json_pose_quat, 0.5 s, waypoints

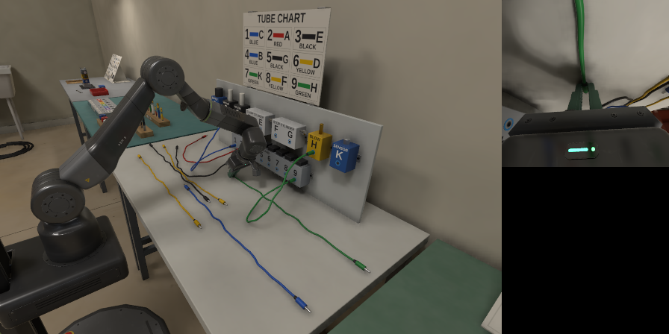R 648 47 876, -7 57 -82, -99 -12 0, 11. Base. Camera 107 -821 1422, 53 72 -45, 81 -59 1
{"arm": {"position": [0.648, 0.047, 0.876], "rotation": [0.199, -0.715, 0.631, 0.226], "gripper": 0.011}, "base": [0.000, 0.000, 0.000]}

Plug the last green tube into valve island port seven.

{"arm": {"position": [0.577, 0.044, 1.051], "rotation": [0.236, -0.593, 0.747, 0.188], "gripper": 0.000}}
